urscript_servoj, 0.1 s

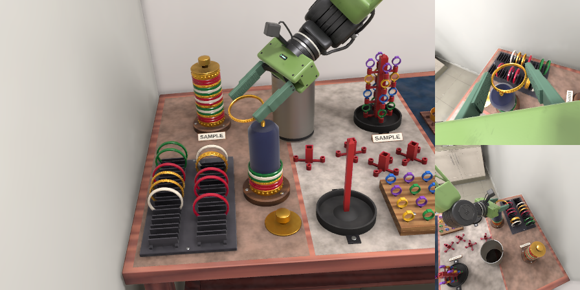R joints 15 42 96 74 63 39, 952 -26 1060, 34 79 -51, 94 -31 14, 68. Torso joints 630. Base. Camera 464 584 1515, 56 -60 -57, -77 -63 -10
servoj([0.2628, 0.7335, 1.6710, 1.2833, 1.1004, 0.6815])
rq_move(87)
set_torso([0.630])
set_base([0.000, 0.000, 0.0000])

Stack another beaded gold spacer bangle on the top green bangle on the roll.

servoj([0.2936, 0.7436, 1.7455, 1.4259, 1.1627, 0.6312])
rq_move(97)
set_base([0.000, 0.000, -0.0001])
